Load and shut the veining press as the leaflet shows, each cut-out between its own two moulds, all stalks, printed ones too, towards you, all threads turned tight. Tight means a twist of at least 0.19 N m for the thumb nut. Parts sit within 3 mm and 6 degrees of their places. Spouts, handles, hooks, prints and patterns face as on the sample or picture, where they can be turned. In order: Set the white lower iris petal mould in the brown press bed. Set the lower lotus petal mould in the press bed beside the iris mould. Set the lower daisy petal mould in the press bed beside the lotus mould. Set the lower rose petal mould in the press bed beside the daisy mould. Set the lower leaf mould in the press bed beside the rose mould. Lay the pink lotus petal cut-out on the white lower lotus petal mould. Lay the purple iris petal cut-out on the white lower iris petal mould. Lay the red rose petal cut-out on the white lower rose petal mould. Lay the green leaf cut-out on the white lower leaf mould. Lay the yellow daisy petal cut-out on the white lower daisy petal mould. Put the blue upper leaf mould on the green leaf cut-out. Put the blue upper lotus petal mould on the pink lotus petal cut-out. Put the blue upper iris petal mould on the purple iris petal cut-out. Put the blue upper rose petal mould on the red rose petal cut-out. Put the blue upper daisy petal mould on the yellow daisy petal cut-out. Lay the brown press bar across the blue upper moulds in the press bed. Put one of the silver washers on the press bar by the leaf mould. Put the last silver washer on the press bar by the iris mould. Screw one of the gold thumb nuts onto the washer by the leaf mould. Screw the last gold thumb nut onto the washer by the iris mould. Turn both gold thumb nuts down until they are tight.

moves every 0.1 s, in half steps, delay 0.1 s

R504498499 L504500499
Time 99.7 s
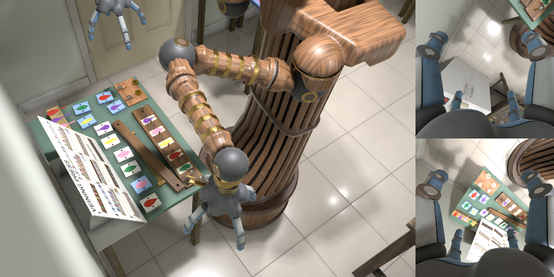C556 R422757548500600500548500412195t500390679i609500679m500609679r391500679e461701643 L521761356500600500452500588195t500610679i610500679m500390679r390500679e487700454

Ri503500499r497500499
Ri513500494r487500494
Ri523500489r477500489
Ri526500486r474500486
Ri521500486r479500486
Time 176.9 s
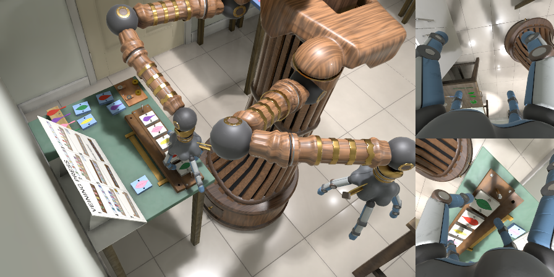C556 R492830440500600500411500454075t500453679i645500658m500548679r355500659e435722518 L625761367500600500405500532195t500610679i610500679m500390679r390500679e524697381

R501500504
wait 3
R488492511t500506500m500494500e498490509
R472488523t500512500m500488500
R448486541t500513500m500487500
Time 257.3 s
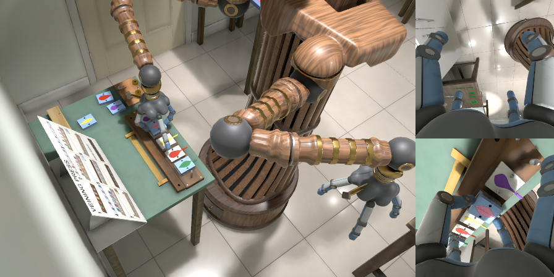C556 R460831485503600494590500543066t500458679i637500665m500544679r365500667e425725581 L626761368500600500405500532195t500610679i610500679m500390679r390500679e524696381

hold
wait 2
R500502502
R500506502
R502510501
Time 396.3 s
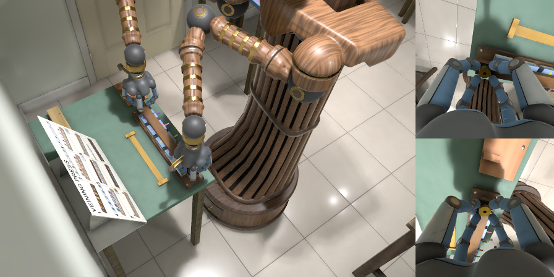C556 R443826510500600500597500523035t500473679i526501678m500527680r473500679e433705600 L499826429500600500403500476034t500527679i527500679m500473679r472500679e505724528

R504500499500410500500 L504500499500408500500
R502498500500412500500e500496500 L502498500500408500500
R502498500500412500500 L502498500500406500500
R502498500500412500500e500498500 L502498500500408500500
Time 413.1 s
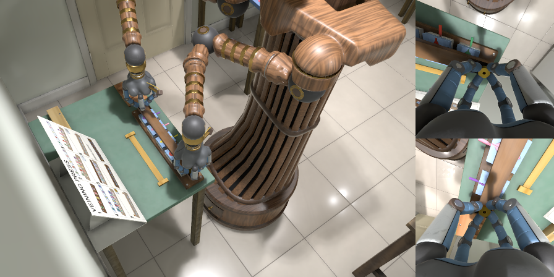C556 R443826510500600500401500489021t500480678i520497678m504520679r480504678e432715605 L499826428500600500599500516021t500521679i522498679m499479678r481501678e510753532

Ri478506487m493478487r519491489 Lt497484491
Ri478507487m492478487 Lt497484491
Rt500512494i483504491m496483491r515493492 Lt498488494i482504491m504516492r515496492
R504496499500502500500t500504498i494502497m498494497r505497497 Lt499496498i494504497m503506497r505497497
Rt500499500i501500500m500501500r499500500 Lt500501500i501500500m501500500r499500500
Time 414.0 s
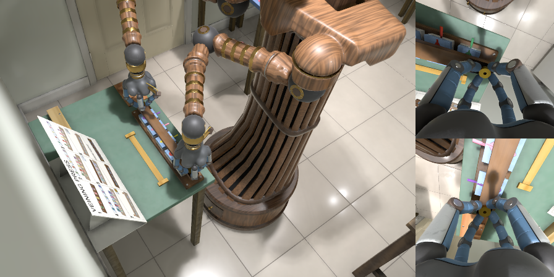C556 R443826510501600500400501491026t500477679i522496679m505523679r477505678e432716605 L499826429500600500599500515027t500524679i524498679m499476679r477503679e511753532

Rt500489500i511502500m496513499r488497500 Lt500511500i510501500m502488500r488497499
R502498500i510503500m497511500r490497501 Li509501500m501490500r486497499
Rm498507500r494497501 Lr492499500
Ri503502500m499502501 Lt500501500m500498500r498500501
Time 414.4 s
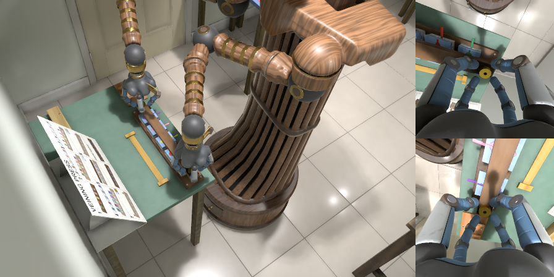C556 R443826510501600500400501491048t500466679i533499679m501534678r467501678e432716605 L499826429500600500599500515048t500534679i533499679m500466678r464500678e511753532

Rm499500500
R502496500m499500500 L502496500
R502480500e503484503 L502476500
R504460499e507470503 L504450499
R506434501e512458509 L512418497e489452498
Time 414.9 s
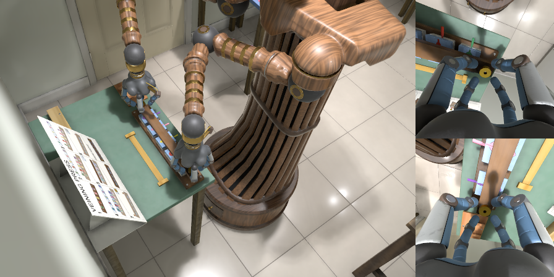C556 R443823510501600500400501491049t500466679i534500679m500534679r466501679e433712605 L499822429500600500599500515048t500534679i534499679m500466678r465500679e510750532

R512416506e519448518 L521396495e485438495
R526408516e527442529 L541404491e485444489
R543414527e531446536 L558430487
R553440535e529460538 L554462485
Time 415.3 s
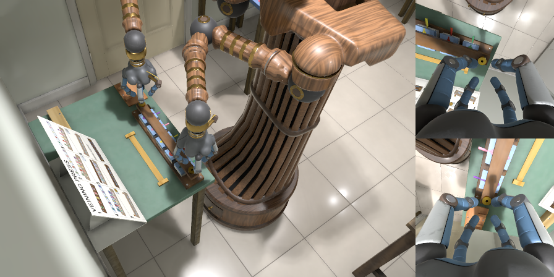C556 R447806513500600500400500491049t500466679i534500679m500534679r466501679e439699611 L505803428500600500599500515048t500534679i534499679m500466678r465500679e507738531

R553470535 L540486489
R541490527e513504532 L523498493
R529498518e505518521
R516500509e500516510
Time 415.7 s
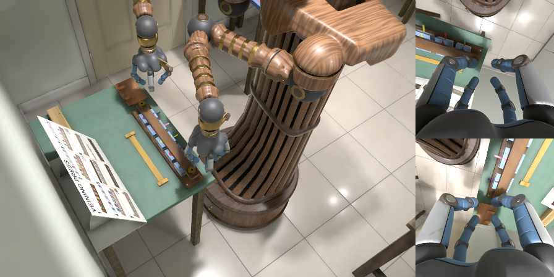C556 R456800520500600500400500491049t500466679i534500679m500534679r466501679e443698618 L512800426500600500599500515048t500534679i534499679m500466678r465500679e505737529

Re499508504
L504500499
hold
hold
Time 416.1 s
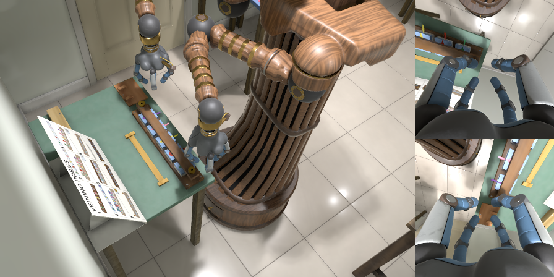C556 R457800520500600500400500491049t500466679i534500679m500534679r466501679e442698618 L512800426500600500599500515048t500534679i534499679m500466678r465500679e505737529

hold
L504500499
hold
hold
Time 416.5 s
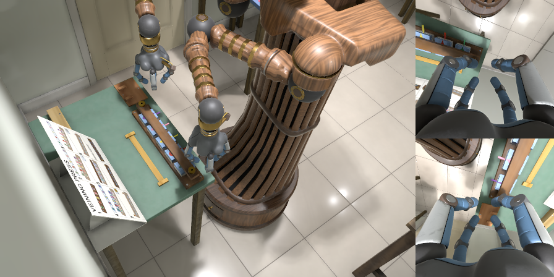C556 R457800520501600500400501491049t500466679i534500679m500534679r466501679e442698618 L512800426500600500599500515048t500534679i534499679m500466678r465500679e505738529

hold
hold
hold
hold
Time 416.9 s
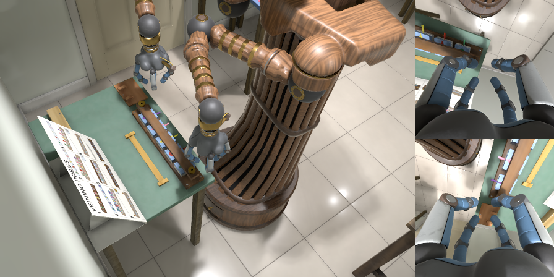C556 R457800520501600500400501491049t500466679i534500679m500534679r466501679e442698618 L512800426500600500599500515048t500534679i534499679m500466678r465500679e505738529

done
